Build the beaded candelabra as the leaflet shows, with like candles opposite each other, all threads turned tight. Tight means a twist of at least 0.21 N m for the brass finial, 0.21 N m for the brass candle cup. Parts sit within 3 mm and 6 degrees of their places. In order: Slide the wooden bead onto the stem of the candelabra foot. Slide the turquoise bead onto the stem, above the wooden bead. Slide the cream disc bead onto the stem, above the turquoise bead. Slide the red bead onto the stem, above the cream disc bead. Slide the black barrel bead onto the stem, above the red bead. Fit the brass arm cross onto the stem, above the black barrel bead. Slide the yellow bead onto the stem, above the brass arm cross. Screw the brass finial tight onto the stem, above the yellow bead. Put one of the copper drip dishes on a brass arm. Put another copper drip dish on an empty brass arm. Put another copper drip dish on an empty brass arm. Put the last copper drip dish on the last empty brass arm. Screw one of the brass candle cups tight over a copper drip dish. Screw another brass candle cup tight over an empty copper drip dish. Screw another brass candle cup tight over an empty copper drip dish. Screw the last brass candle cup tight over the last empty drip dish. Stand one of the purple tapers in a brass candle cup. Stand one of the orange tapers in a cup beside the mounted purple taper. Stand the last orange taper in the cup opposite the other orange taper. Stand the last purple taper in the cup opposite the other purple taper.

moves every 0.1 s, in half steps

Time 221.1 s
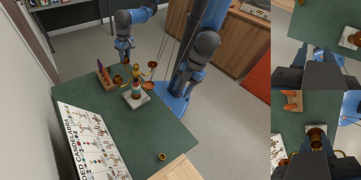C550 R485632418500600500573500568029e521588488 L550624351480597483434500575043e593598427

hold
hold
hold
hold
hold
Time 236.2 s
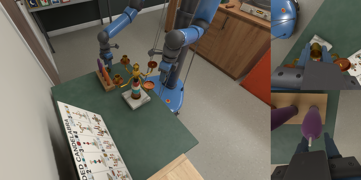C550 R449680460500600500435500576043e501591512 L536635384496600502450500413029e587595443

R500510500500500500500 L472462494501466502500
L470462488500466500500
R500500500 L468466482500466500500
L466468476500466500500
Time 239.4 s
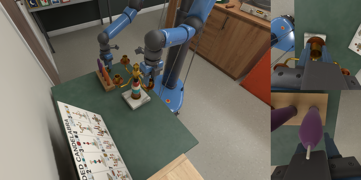C550 R449682460500600500435500576043e500590512 L517630371500600500409500459029e571587428

L500500500500604500500
L500500500500604500500
L500500500500604500500
L500500500500604500500
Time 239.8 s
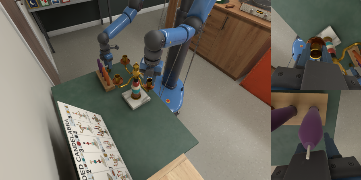C550 R449682460500600500435500576043e500590512 L517630371500600500407500536029e571587428

L500500500500604500500
L500500500501604502500
L500500500501606502500
L500500500500604500500
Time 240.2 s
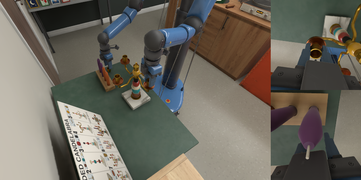C550 R449682460500600500435500576043e500590512 L517630371500600500461500592029e571587428

L500500500500604500500
L500500500501604502500
L500500500501604502500
L500500500501604502500
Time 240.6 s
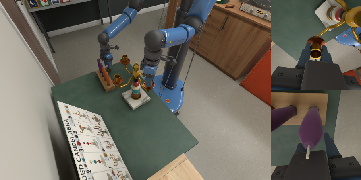C550 R449682460500600500435500576043e500590512 L517630371500600500538500593029e571587428

L500500500501604502500
L500500500501604502500
L500500500501606502500
L500500500500606500500
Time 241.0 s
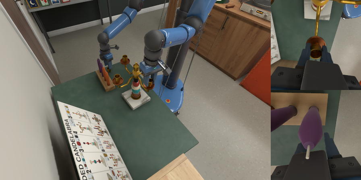C550 R449682460500600500435500576043e500590512 L517630371500600500593500538029e571587428

L500500500500604500500
L500500500501602502500
L500500500500592500500
L500500500500574500500
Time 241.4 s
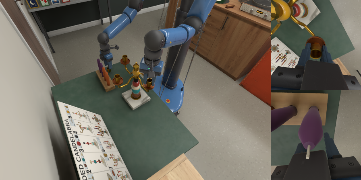C550 R449682460500600500435500576043e500590512 L517630371500600500593500464029e571587428

L500500500501542502500
L500500500500514500500
hold
hold
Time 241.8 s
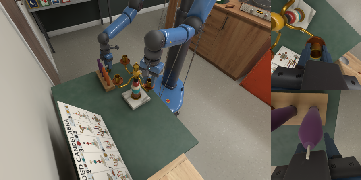C550 R449682460500600500435500576043e500590512 L517630371500600500585500447029e571587428

L500500500500480500510
L500500500500458500500
L500500500500430500500
L500500500500408500500
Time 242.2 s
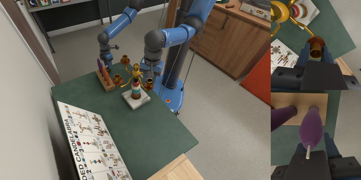C550 R449682460500600500435500576043e500590512 L517630371500600500597500476038e571587428

L500500500500398500500
L501500502500396500500
L501500502500396500500
L500500500500398500500
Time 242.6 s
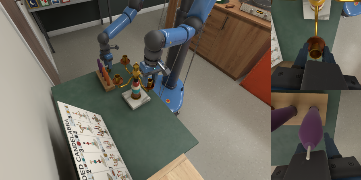C550 R449682460500600500435500576043e500590512 L517631371500600500586500551039e571587428

L500500500500398500500
L500500500500396500500
L500500500500396500500
L500500500500398500500
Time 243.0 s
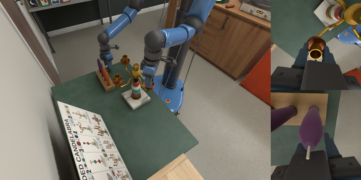C550 R449682460500600500435500576043e500590512 L517631371500600500525500597039e571587428

L500500500501398502500
L501498502501396502500
L501498502502396499500
L500500500502396499500
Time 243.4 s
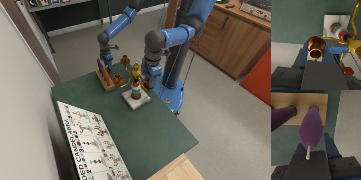C550 R449682460500600500435500576043e500590512 L517631371500600500449500586039e571587428

L500500500500396500500
L500500500500398500500
L500500500500398500500
L500498500500396500500
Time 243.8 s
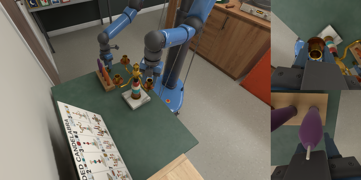C550 R449682460500600500435500576043e500590512 L517631371500600500403500525039e571587428

L501498502500396500500
L501500502500396500500
L500500500500396500500
L500500500500398500500
